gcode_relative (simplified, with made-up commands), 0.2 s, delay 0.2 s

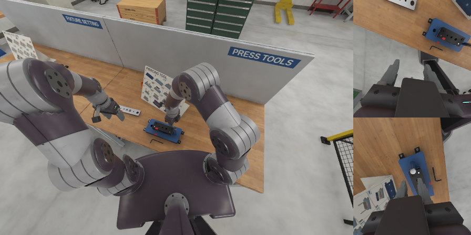R 358 -15 184, 1 0 -100, -82 58 -1, 29. L 351 293 318, 2 1 -100, -25 -97 -1, 66. Base. Camera -3 -9 866, 51 -4 -86, -9 -100 0

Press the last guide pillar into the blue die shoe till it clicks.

T1 G91 G1 X3.4 Y0.5 Z-1.2 A0.0 B0.1 C0.0 S29.5
T2 G91 G1 X3.8 Y0.6 Z-1.3 A0.0 B0.1 C0.0 S65.9
M100 (base) 48.1 13.4 3.3
